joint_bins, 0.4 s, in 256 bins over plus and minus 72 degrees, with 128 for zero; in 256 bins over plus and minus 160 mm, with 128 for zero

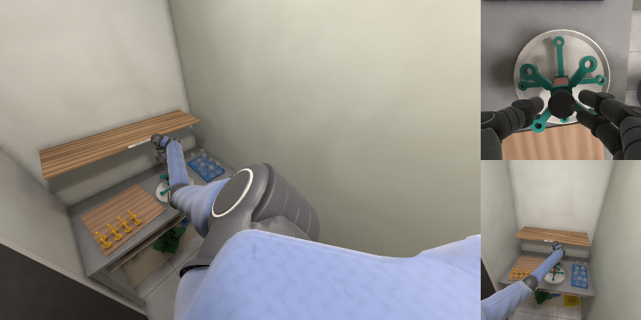R joints 43 23 53 55 -71 -113 -128, 768 -814 978, 0 -1 -100, -81 59 -1, 46, tips 0 -35 176, 15 33 178, -15 33 178. Torso joints 931. Base. Head -77 38. Camera 77 -94 1759, 18 -76 -62, -97 -23 0

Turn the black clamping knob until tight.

127 127 127 130 132 129 124 55 128 132 128 128 123 128 128 124 128 129 128 128 128 128 128
